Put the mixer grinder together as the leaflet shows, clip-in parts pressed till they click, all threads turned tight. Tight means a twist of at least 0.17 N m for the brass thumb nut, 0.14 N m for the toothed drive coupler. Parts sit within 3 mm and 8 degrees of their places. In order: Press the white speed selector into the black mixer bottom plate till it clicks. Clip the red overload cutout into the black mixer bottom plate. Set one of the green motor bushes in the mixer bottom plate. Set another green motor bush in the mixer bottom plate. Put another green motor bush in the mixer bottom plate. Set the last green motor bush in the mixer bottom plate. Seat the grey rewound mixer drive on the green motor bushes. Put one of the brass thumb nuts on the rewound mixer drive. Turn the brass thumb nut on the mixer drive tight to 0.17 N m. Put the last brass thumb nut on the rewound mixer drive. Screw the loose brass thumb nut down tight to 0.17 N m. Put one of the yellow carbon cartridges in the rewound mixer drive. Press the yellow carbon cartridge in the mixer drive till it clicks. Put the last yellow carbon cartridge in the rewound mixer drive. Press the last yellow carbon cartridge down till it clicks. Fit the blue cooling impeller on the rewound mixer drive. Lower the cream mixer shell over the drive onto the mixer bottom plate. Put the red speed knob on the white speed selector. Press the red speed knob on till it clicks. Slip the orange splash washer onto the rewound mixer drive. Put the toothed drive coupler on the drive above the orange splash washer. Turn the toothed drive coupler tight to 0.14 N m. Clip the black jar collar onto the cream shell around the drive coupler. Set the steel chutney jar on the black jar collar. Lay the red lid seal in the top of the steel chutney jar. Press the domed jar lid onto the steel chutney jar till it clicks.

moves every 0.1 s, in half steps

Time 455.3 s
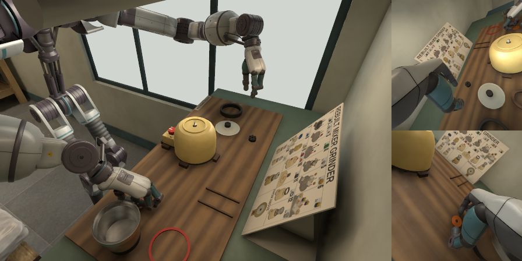C538 R453651348498600500599502485026t524526633i525591635m509554593e334538316 L553606454500600500472500596025t521474653i522411655m509446592e481576566

R500504500
hold
hold
hold
Rt500503500i500497500
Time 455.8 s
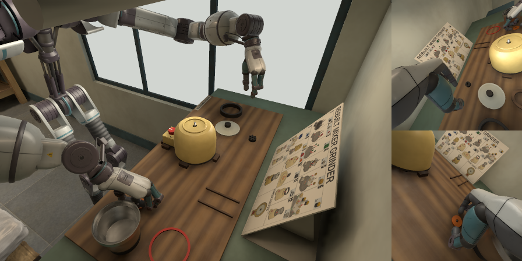C538 R453651348499600500599501485026t524526633i525591635m509554593e334539316 L553605454500600500472500596025t521474653i522411655m509446592e481576566

Rt500505500i501496500
Ri501496500
Rt500503500i501496500
Rt500502500i500496500
Rt500502500i500496500
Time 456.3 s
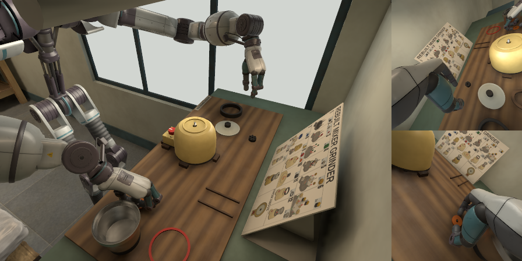C538 R453651348499600500599501485017t525532633i526584635m509554593e334539316 L553605454500600500472500596025t521474653i522411655m509446592e481576566

Rt500502500i500496501
Rt499503500i500496501
Rt500503500i501496500
Rt500500499i500499499
Rt500501499i500498499m500500498
